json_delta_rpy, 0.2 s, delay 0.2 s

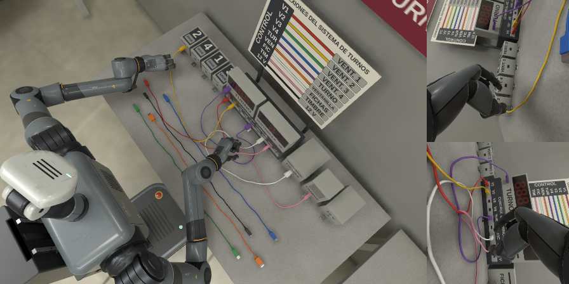R 551 -58 903, 60 -36 -71, 70 67 26, 18, tips 16 22 124, 26 70 125, 6 44 75, -13 40 67. L 558 444 904, 63 31 -71, -68 67 -31, 19, tips 17 -22 123, 26 -70 125, 6 -44 75, -13 -40 66. Base. Camera 289 -247 1982, 18 24 -95, 80 -60 0

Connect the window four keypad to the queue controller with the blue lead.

{"right": {"position": {"x": -13.5, "y": -51.1, "z": -0.2}, "rotation": {"roll": 0.0, "pitch": 0.2, "yaw": -8.4}}, "left": {"position": {"x": -16.5, "y": -17.8, "z": 1.1}, "rotation": {"roll": 0.4, "pitch": 0.6, "yaw": 8.9}}}
